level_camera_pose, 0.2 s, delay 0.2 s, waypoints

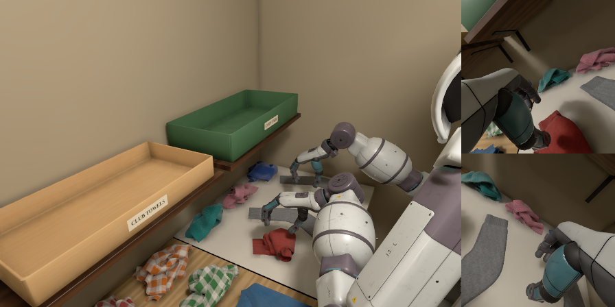R 284 631 1082, -3 100 1, -84 -3 54, 60, tips 21 18 153, 30 98 155, 5 98 154. L 137 633 810, -35 93 10, 90 37 -25, 65, tips 21 -16 153, 30 -101 155, 6 -101 155. Base. Camera 1518, -2 41 91, 100 5 0
R571658521497600501416497554060t500500500i500500500m500500500 L534658453465593510590537475065t500500500i500500500m500500500 B500500500

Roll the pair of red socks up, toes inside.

L537659452464593511589538475076t500508500i500493500m500493500
